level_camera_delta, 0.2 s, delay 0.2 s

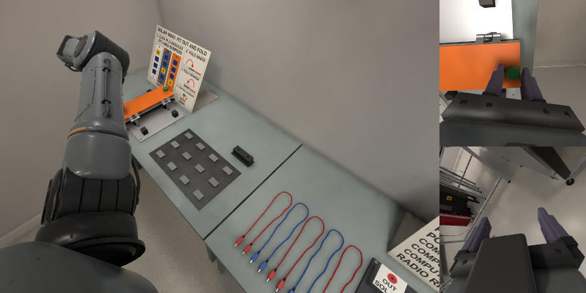R -465 513 -502, -68 59 -44, -13 49 86, 94. L -457 585 672, 0 100 0, -87 0 -49, 33. Base. Head 71 52. Camera 1462, 0 78 62, 100 0 0

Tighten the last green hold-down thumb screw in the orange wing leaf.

R500500500 L500499500501401500500
